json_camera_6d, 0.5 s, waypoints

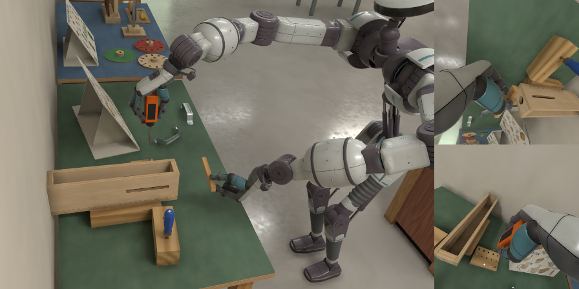R -229 -105 1382, -10 79 60, -96 8 -27, 36, tips 23 30 153, 31 86 155, 6 87 155. L -6 126 1372, -94 -24 25, 3 -77 -64, 6, tips 22 -40 153, 24 -76 155, 9 -56 79. Base. Camera 1888, 13 -79 -60
{"right": {"position": [-0.229, -0.105, 1.382], "rotation": [0.259, 0.608, -0.750, -0.960, 0.078, -0.268], "gripper": 0.036, "thumb": [0.023, 0.030, 0.153], "index": [0.031, 0.086, 0.155], "middle": [0.006, 0.087, 0.155]}, "left": {"position": [-0.006, 0.126, 1.372], "rotation": [-0.345, 0.595, -0.726, 0.025, -0.767, -0.641], "gripper": 0.006, "thumb": [0.022, -0.040, 0.153], "index": [0.024, -0.076, 0.155], "middle": [0.009, -0.056, 0.079]}, "base": [0.000, 0.000, 0.000]}

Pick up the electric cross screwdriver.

{"right": {"position": [-0.230, -0.007, 1.399], "rotation": [0.311, 0.608, -0.731, -0.942, 0.096, -0.321], "gripper": 0.021, "thumb": [0.028, 0.068, 0.140], "index": [0.030, 0.059, 0.146], "middle": [0.007, 0.074, 0.150]}, "left": {"position": [-0.071, 0.102, 1.391], "rotation": [-0.303, 0.609, -0.733, 0.029, -0.763, -0.646], "gripper": 0.000, "thumb": [0.025, -0.060, 0.147], "index": [0.027, -0.056, 0.148], "middle": [0.009, -0.056, 0.079]}, "base": [0.000, -0.001, 0.000]}
